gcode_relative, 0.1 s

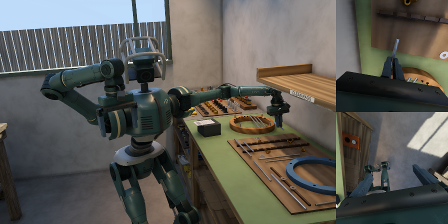R 383 -323 315, 0 0 -100, 0 -100 0, 110. L 369 679 65, 7 12 -99, -55 -82 -14, 7. Base. Camera 1203 -693 623, -78 55 -28, 59 80 -7

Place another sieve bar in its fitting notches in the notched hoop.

T2 G91 G1 X-16.6 Y14.3 Z0.9 A1.2 B-0.4 C-0.7 S0.0
